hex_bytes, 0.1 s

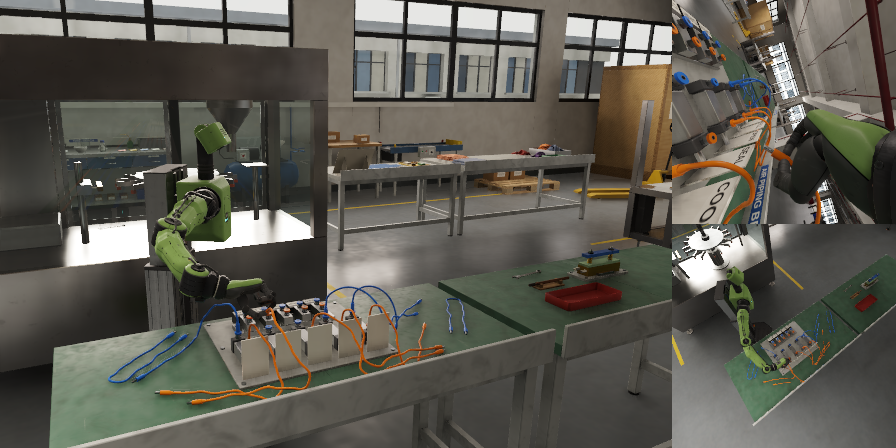R -171 591 1355, 66 70 -25, 67 -41 62, 0, tips 18 36 105, 19 56 107, 6 46 63, -10 44 56. Base. Camera 1629, 0 24 97, 100 -1 0

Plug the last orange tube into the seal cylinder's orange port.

80B81780B7F27E67BFFFF800800800800800800800800800800800800800800800
